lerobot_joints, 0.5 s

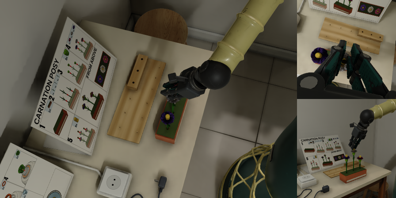R joints 156 31 54 129 -77 -60 86, 587 -52 245, 54 -1 -84, -1 -100 0, 14. Torso joints 439. Base. Camera 451 449 1382, 16 -37 -92, -95 -30 -4
{"j1.pos": 155.9, "j2.pos": 31.2, "j3.pos": 54.0, "j4.pos": 129.2, "j5.pos": -77.3, "j6.pos": -60.5, "j7.pos": 86.0, "grip.pos": 12, "t1.pos": 439.3, "forward.pos": 0.0, "left.pos": 0.0, "turn_left.pos": 0.0}

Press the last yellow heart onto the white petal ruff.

{"j1.pos": 156.2, "j2.pos": 31.2, "j3.pos": 54.2, "j4.pos": 128.9, "j5.pos": -76.6, "j6.pos": -60.7, "j7.pos": 85.5, "grip.pos": 0, "t1.pos": 439.4, "forward.pos": -0.1, "left.pos": 0.0, "turn_left.pos": 0.0}
